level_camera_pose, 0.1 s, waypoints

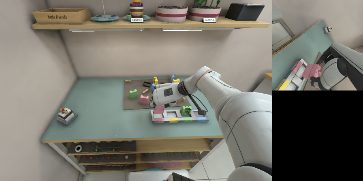R 139 504 439, 4 90 43, -100 6 -3, 29, tips 21 32 177, 22 102 178, 9 64 89, -15 61 79, -31 59 72. Base. Camera 621, 0 66 75, 100 0 0
R535626360504590543400506497029t500500500i500500500m500500500r500500500l500500500 B500500500

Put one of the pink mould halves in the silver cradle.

R536628357505591540400506498014t501517497i502482496m500499500l501500501
